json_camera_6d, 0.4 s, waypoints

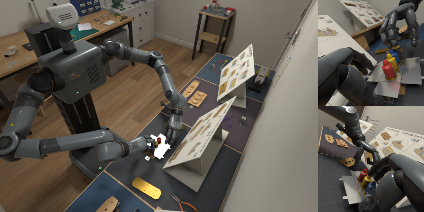R -73 195 922, 26 35 90, 89 -46 -8, 60, tips 17 9 124, 27 85 125, 6 85 125, -13 40 66. L 45 175 996, -32 90 30, -8 -34 94, 60, tips 17 -8 124, 27 -85 125, 6 -85 124, -13 -40 66. Base. Camera 1658, 3 -72 -70
{"right": {"position": [-0.073, 0.195, 0.922], "rotation": [-0.386, -0.816, 0.431, 0.886, -0.458, -0.075], "gripper": 0.060, "thumb": [0.017, 0.009, 0.124], "index": [0.027, 0.085, 0.125], "middle": [0.006, 0.085, 0.125], "ring": [-0.013, 0.040, 0.066]}, "left": {"position": [0.045, 0.175, 0.996], "rotation": [-0.944, -0.274, -0.183, -0.083, -0.342, 0.936], "gripper": 0.060, "thumb": [0.017, -0.008, 0.124], "index": [0.027, -0.085, 0.125], "middle": [0.006, -0.085, 0.124], "ring": [-0.013, -0.040, 0.066]}, "base": [0.000, 0.000, 0.000]}

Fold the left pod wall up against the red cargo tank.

{"right": {"position": [-0.073, 0.200, 0.926], "rotation": [-0.387, -0.816, 0.429, 0.886, -0.458, -0.074], "gripper": 0.060, "thumb": [0.017, 0.009, 0.124], "index": [0.027, 0.085, 0.125], "middle": [0.006, 0.085, 0.125], "ring": [-0.013, 0.040, 0.066]}, "left": {"position": [0.036, 0.174, 0.976], "rotation": [-0.945, -0.270, -0.184, -0.084, -0.342, 0.936], "gripper": 0.059, "thumb": [0.017, -0.009, 0.124], "index": [0.027, -0.085, 0.125], "middle": [0.006, -0.085, 0.124], "ring": [-0.013, -0.040, 0.067]}, "base": [0.000, 0.000, 0.000]}
